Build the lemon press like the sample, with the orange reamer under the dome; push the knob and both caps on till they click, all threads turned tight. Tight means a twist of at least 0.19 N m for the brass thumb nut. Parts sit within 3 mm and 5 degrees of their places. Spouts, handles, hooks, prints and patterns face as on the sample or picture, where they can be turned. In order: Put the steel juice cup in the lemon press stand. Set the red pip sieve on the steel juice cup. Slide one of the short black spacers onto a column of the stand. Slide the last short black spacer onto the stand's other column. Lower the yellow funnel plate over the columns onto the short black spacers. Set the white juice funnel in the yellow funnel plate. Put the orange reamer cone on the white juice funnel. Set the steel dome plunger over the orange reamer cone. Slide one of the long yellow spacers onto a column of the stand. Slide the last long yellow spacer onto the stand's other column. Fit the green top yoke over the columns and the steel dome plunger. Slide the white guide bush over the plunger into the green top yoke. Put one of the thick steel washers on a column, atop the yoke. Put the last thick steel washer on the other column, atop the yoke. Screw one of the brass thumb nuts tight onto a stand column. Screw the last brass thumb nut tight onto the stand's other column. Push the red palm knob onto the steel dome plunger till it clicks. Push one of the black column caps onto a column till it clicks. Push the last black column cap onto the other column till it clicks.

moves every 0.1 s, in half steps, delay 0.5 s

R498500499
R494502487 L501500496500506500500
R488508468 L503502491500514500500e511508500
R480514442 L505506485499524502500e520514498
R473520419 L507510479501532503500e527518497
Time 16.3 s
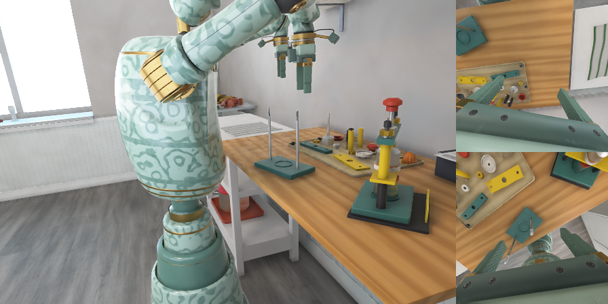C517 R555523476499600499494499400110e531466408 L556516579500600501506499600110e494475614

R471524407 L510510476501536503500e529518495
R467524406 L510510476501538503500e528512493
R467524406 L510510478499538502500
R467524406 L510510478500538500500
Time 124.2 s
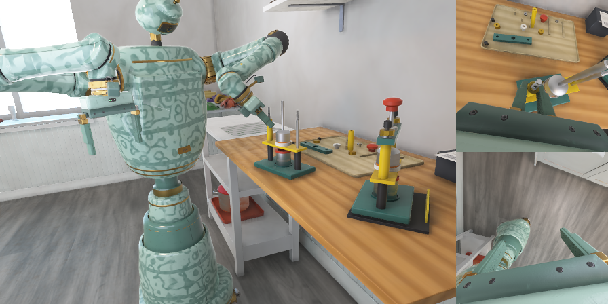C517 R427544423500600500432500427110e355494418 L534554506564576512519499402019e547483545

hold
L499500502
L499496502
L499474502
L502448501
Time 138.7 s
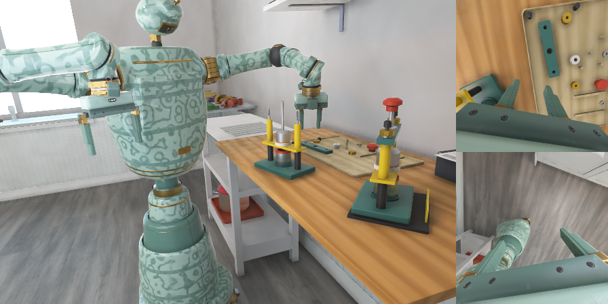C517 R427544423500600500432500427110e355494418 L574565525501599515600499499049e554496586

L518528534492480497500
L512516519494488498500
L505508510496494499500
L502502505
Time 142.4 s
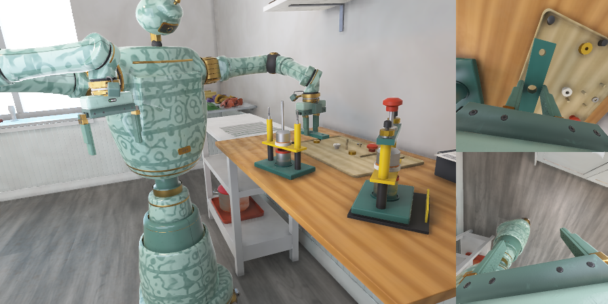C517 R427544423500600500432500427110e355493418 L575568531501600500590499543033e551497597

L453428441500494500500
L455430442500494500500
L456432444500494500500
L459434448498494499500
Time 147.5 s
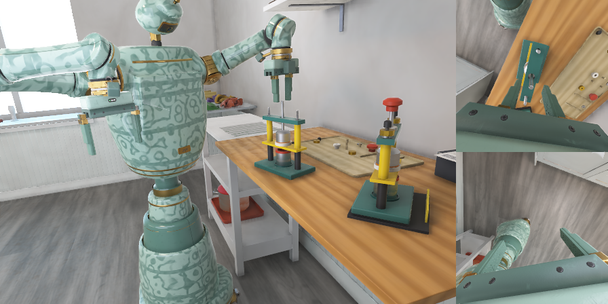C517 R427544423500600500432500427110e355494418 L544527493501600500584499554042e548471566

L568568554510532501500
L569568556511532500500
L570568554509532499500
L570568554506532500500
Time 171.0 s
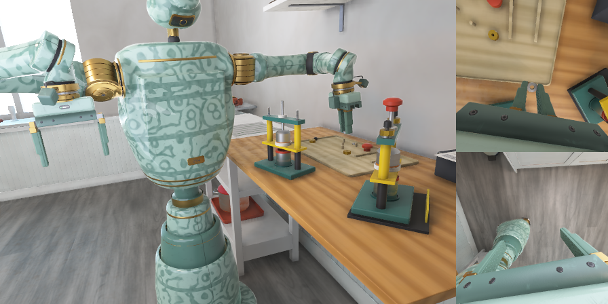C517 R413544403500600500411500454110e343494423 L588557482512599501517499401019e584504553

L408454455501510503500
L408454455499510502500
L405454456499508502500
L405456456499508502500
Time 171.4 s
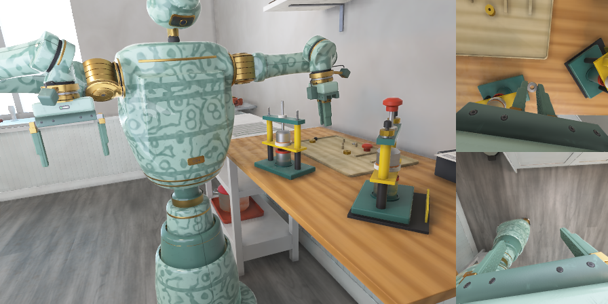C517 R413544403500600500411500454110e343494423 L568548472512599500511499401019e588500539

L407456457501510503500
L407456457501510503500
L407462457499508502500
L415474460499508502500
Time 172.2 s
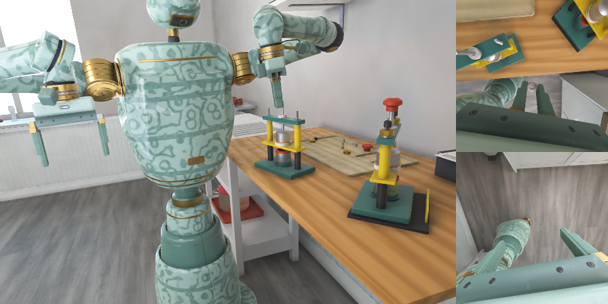C517 R413544403500600500411500454110e343494423 L528529453511599499497499400019e579481497

hold
hold
L500500500 B499500503
B497500513
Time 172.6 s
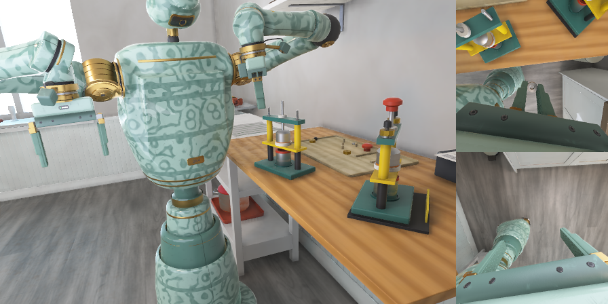C517 R413544403500600500411500454110e343494423 L520531449511599498495499400019e575480489

B494499528
B490498543
B487498554
B485498563
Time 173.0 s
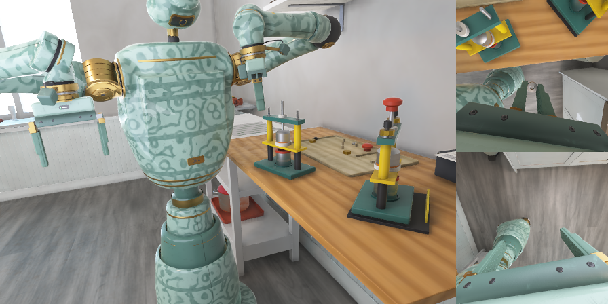C517 R413544403500600500411500454110e343494423 L520531449510599498495499400019e575480490

B483497570
B483497573
B483497573
B484497570
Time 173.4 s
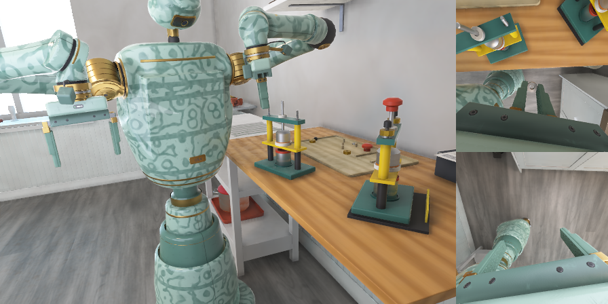C517 R423544402500600500417500444110e352494414 L525531460511599500507499400019e574480508

B485497563
B487498553
B490499541
B494499528
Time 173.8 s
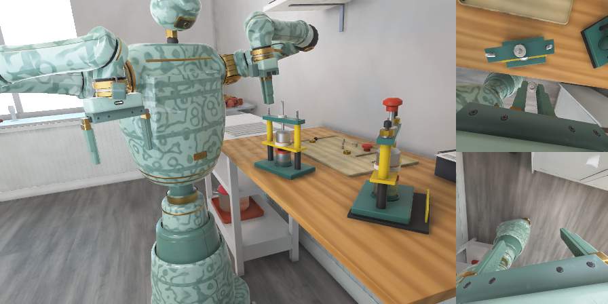C517 R443544405500600500431500427110e371494401 L530531484510599502528499404019e568480540

B497499513
hold
hold
hold
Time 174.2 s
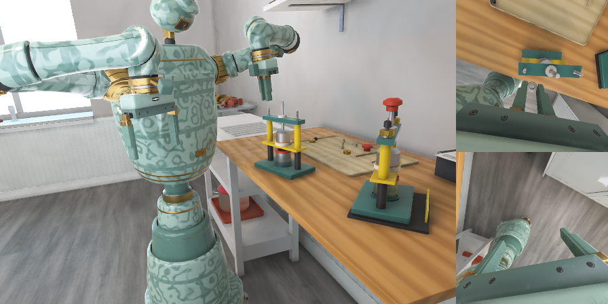C517 R457544410500600500444500417110e387494394 L530531502510599503543499410019e558481563

hold
hold
hold
L501500503
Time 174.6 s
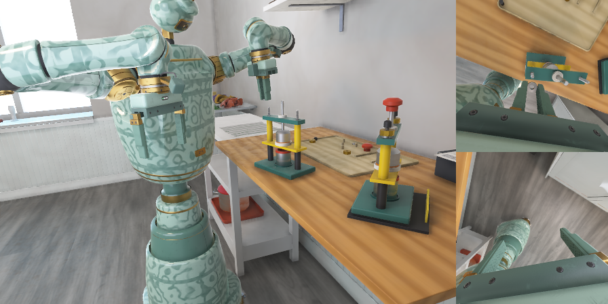C517 R459544410500600500446500416110e389494393 L530531504510599504545499411019e557480566

L502500505
hold
hold
hold
hold
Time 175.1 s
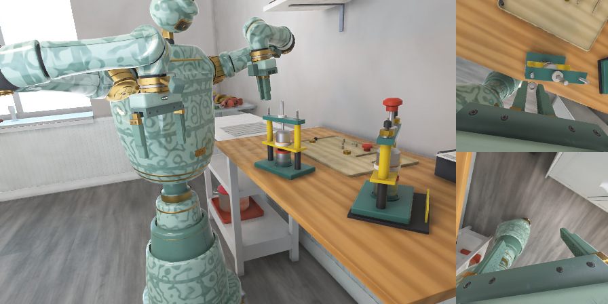C517 R459544410500600500446500416110e389494393 L530531504510599504545499411019e557481567

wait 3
L501500503
L503506503
L505510504
L505510504
L505508504
L503508503
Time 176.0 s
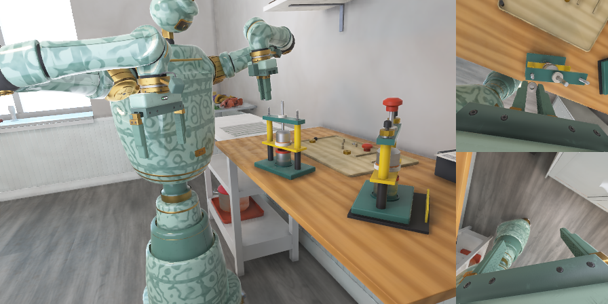C517 R459544410500600500446500416110e389494393 L530531504510599504545499411019e557481567

L503508503
L503510503
L503510503
L503510503
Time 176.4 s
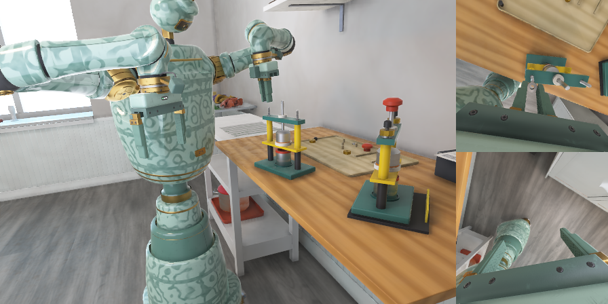C517 R459544410500600500446500416110e389494393 L532533505510599504545499411019e557483568

L503510503
L502510501
L500510500
L500510500
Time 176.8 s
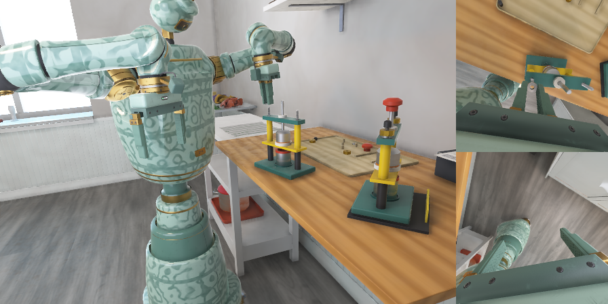C517 R459544410500600500446500416110e389494393 L532535506510599504545499411019e558484569

L499514502
L500500500
hold
hold
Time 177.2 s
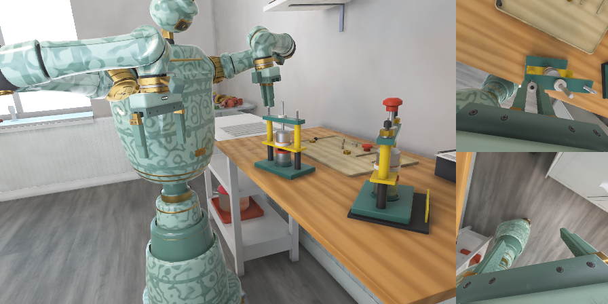C517 R459544410500600500446500416110e389494393 L533537506510599504545499411019e558486569

hold
hold
hold
L499482502
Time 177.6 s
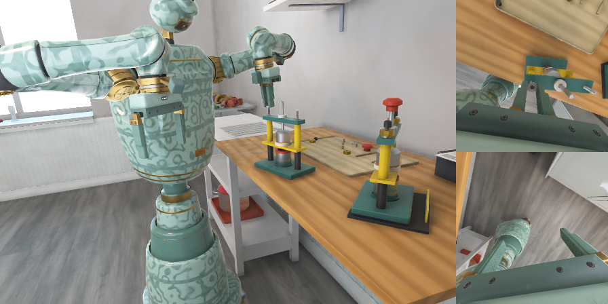C517 R459544410500600500446500416110e389494393 L533537506510599504545499411019e558486569

L497468501
L492468497
L487476493503500499500
L489486494
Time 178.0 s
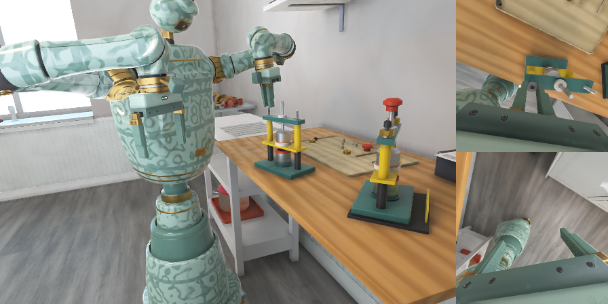C517 R459544410500600500446500416110e389494393 L533537506510599504545499411019e558486569

L492494497
L494498500
hold
hold
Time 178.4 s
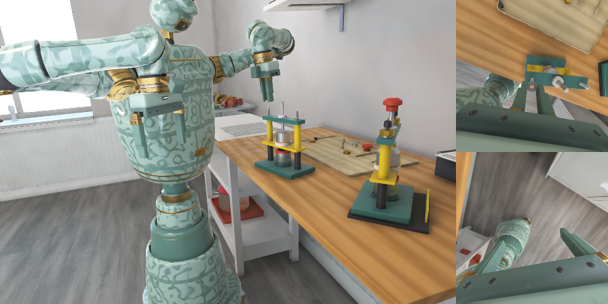C517 R459544410500600500446500416110e389494393 L532531505510599504545499411019e557481568

hold
hold
hold
hold
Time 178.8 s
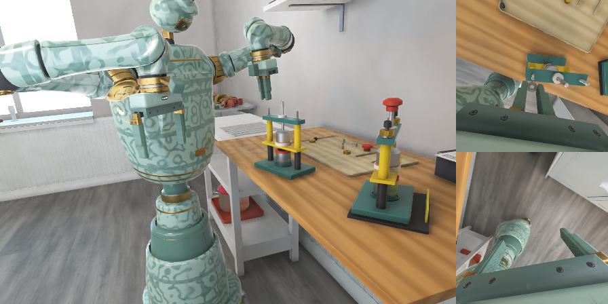C517 R459544410500600500446500416110e389494393 L530531505510599505545500411019e557480567

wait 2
L502502501
L504508501
L503510503
L503510503
L504510501
L504510501
L503510503
L503510503
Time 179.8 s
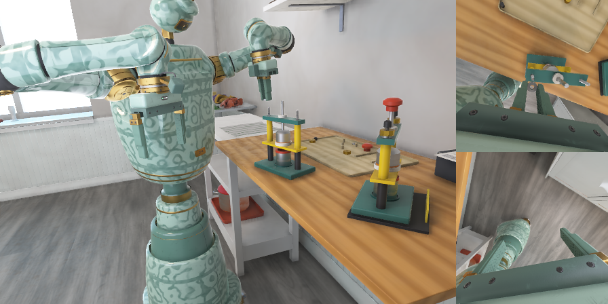C517 R459544410500600500446500416110e389494393 L531532505510599505545500411019e557481567

L504510501
L504510501
L501510503
L499510502
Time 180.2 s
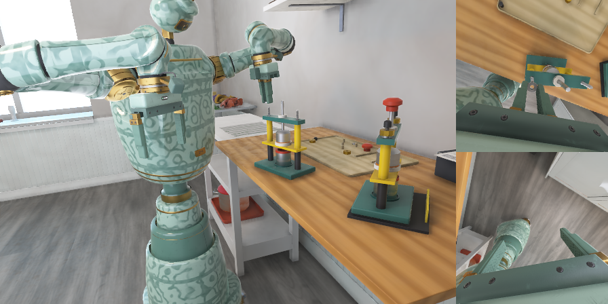C517 R459544410500600500446500416110e389494393 L532534505510599505545500411019e557483568

L500510500
L500512500
L499512502
L499510502
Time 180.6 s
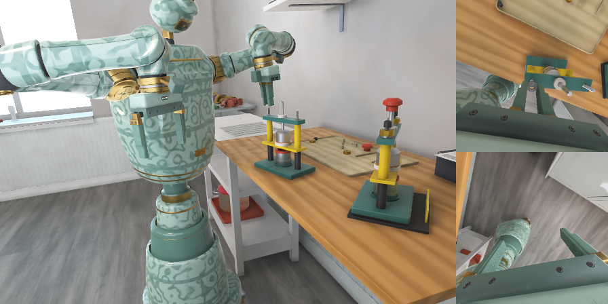C517 R459544410500600500446500416110e389494393 L533536506510599505545500411019e558485568

L500510500
L500512500
L499512502
L499510502
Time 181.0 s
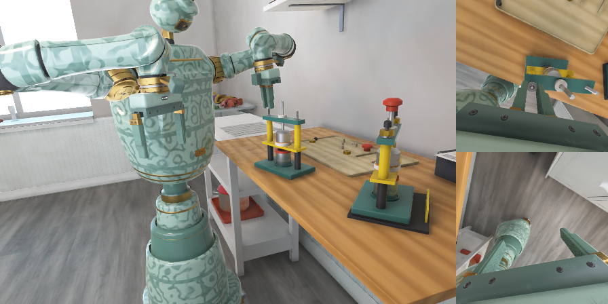C517 R459544410500600500446500416110e389494393 L533539506510599505545500411019e558486568

L500510500
L500510500
L500510500
L499508502
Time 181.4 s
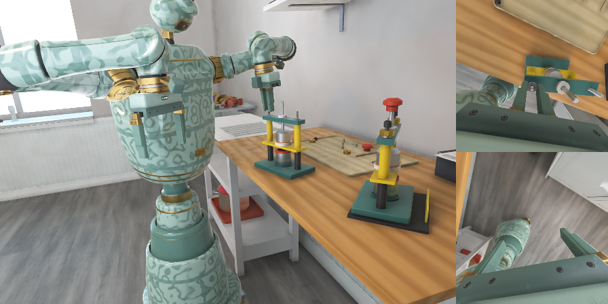C517 R459544410500600500446500416110e389494393 L533542506510599505545500411019e559488568

L499504502
hold
hold
L500500500500500500500
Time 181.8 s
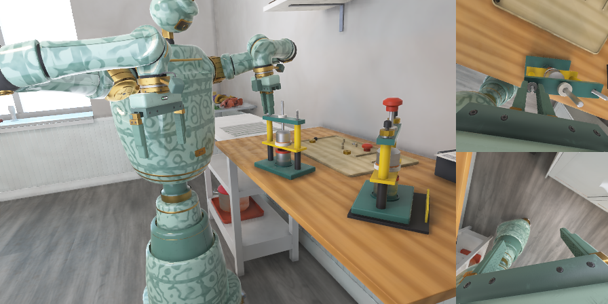C517 R459544410500600500446500416110e389494393 L533544506510599505545500411019e559490568

hold
hold
hold
L499500502500500500510
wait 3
L504492501
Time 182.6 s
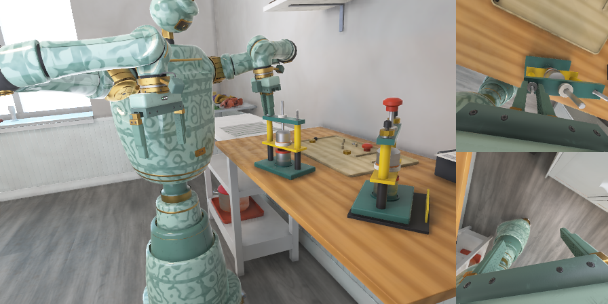C517 R459544410500600500446500416110e389494393 L533544506511599505545499411019e559490568

L513478507
L531478515501502498500
L562504530501504496500
L584528540502504494500
L593540543503504492500
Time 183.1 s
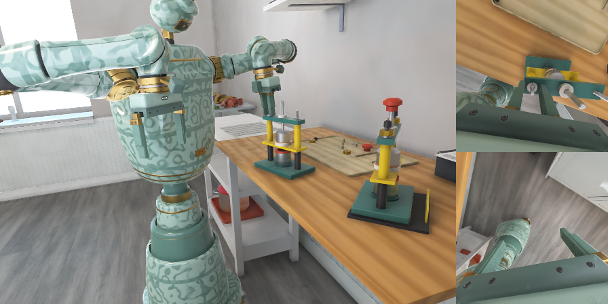C517 R459544410500600500446500416110e389494393 L533544506511599505545500411029e559490568

L593542543505504493500
L591542542505504493500
L593542543503504491500
L595542544503506491500
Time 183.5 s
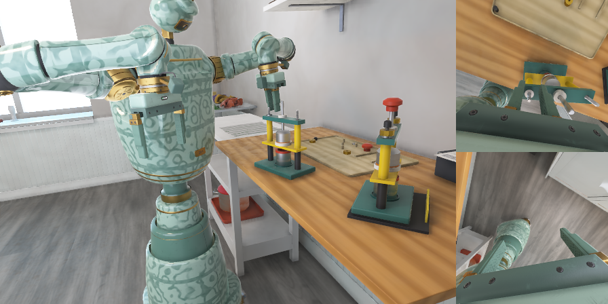C517 R459544410500600500446500416110e389494393 L542543510512599505543499410029e559492577

L593542543503506492500
L593542543503504492500
L593542543501504490500
L594542541501504490500
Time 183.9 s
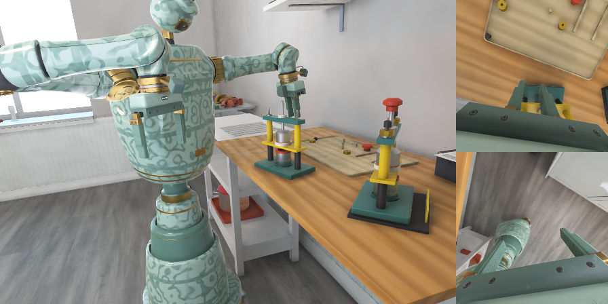C517 R459544410500600500446500416110e389494393 L562552519517598508541500409029e557502588

L594542541503504491500
L594542541503506491500
L592542541501506492500
L592542541501504492500
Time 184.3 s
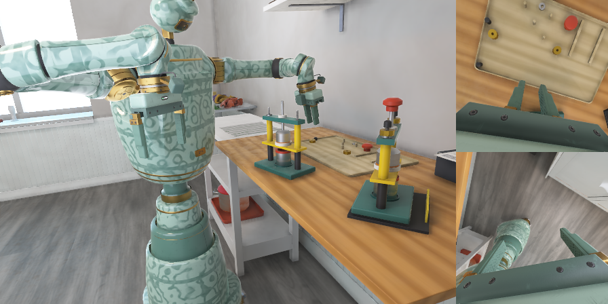C517 R459544410500600500446500416110e389494393 L582561529522597510537501407029e555509595

L594542541501504490500
L592540541501506490500
L583536535501506490500
L566530529
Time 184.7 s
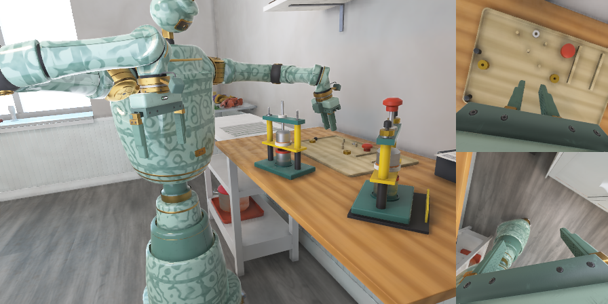C517 R459544410500600500446500416110e389494393 L602571538528595511534501406029e554514596

L548520521502502494500
L528510510
L514504503
L506502500499500497500
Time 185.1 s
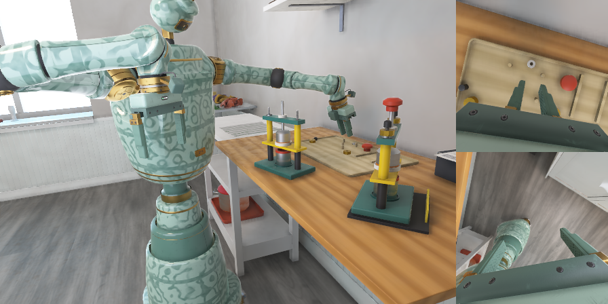C517 R459544410500600500446500416110e389494393 L622580547533594511531501405029e554519592

hold
hold
hold
hold
